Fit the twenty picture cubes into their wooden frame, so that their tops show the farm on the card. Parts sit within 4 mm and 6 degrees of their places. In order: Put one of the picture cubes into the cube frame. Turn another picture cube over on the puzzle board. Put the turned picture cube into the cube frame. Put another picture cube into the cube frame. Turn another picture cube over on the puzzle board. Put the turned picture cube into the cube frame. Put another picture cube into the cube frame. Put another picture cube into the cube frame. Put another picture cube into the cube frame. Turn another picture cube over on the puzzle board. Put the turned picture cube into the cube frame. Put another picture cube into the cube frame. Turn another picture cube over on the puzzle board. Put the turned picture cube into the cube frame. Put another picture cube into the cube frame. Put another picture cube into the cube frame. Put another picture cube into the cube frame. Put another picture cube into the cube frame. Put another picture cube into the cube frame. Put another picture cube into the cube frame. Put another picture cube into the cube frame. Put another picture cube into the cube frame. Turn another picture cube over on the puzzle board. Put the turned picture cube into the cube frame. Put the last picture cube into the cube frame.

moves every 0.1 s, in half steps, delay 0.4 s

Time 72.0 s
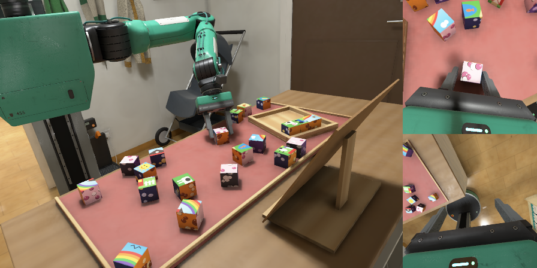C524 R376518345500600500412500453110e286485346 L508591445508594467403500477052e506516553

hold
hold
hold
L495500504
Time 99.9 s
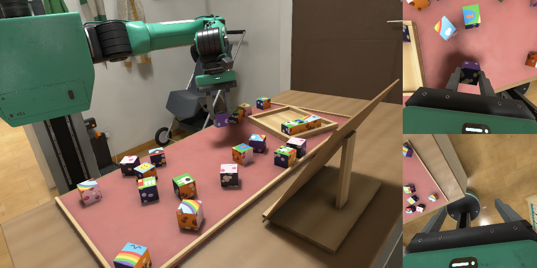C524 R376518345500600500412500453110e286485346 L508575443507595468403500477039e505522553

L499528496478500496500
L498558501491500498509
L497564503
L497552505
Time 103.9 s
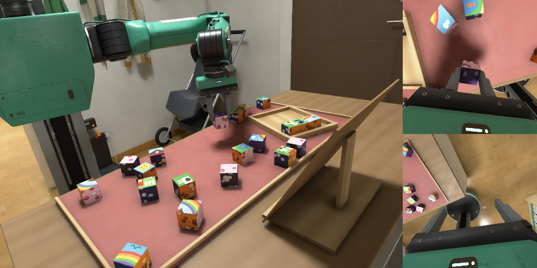C524 R376518345500600500412500453110e286485346 L508575445503600491403501477039e512517542

L499490490438500486500e416544581
L498498492458500491500
L499528496478502496500
L498558501491502498509e494506502
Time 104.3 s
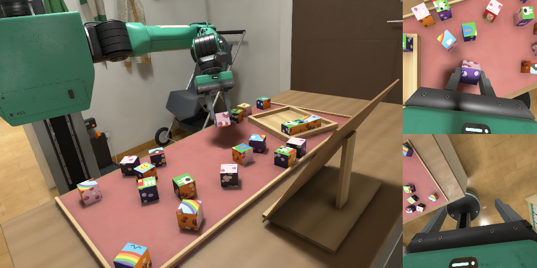C524 R376518346500600500412500453110e285484346 L509574442513581443403500477039e495528565

L499564502
L497552505e511492489
L494536514e505482496
L492524523e494482508
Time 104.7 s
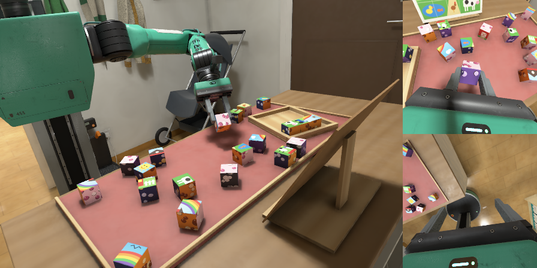C524 R376518345500600500412500453110e286485346 L509582441517568428403500478039e487532571

L493520527e485492514
L492524525502500501512e487500512
L496516516e495500504
hold
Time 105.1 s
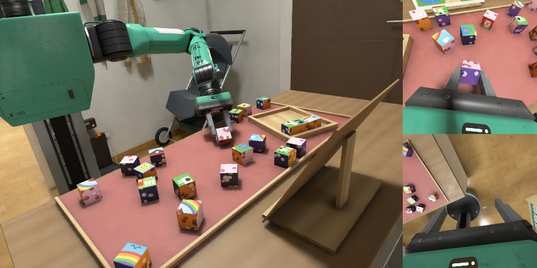C524 R376518345500600500412500453110e286485346 L509589443517567428403500477040e487530572

hold
L498498501502500499500
L498496501513500501500
L498494501528500505500
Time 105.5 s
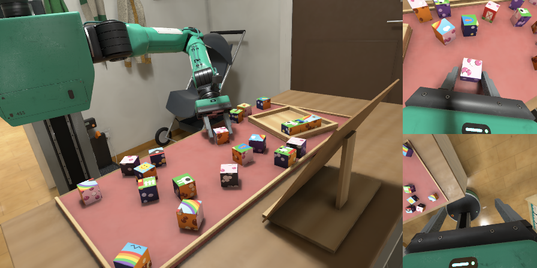C524 R376518345500600500412500453110e286485346 L508592446516568429403500477052e485529573

L501494498551498511500
L501494496568498514500
L501490496577500516500
L499488496577500516500
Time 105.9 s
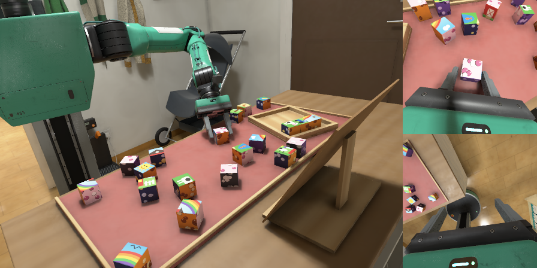C524 R376518346500600500412500453110e286485346 L508592446514578439403500477052e489527570

L499488498561500512500
L498490499543500507500
L499494502522500504500
hold
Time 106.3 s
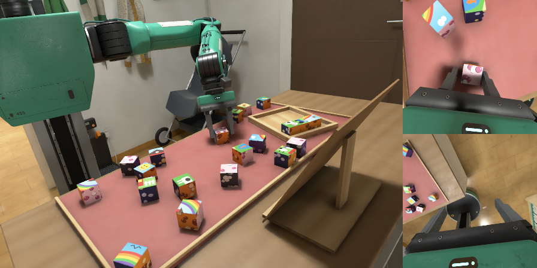C524 R376518345499600500412500453110e286485346 L508590445504598480403500477052e510519547

hold
hold
L494498502
L491498505502502499483
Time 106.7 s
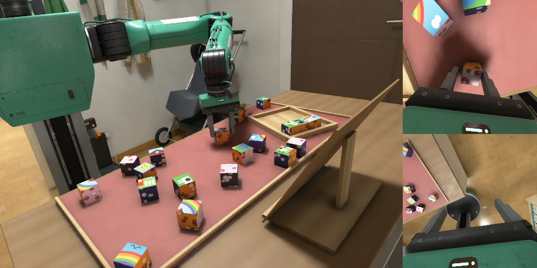C524 R376518346500600500412500453110e285484346 L508589445500600499403500477052e515517536

L493498504
L496498501500500500500
hold
L498496501
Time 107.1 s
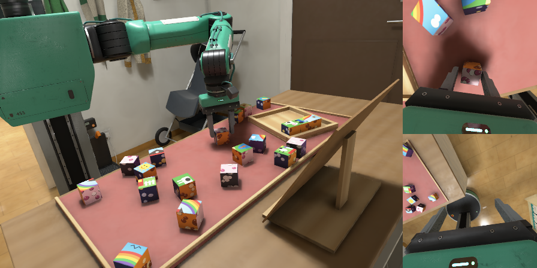C524 R376518345500600500412500453110e285485346 L507589445500600500402500478040e515517536

L498480501
L498458501
L499440502
L499434502498500499500
L499448498489500497500
